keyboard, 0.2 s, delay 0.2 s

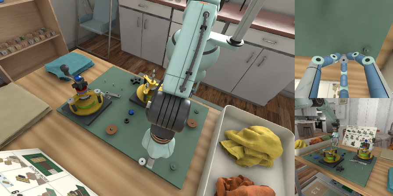R 62 491 176, -1 100 -1, 58 0 -81, 19, tips 0 -18 146, 15 8 146, -15 9 146. Base. Camera 553, 6 75 66, 100 -8 0

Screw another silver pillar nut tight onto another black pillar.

> a3 r29 w34 q3 x15
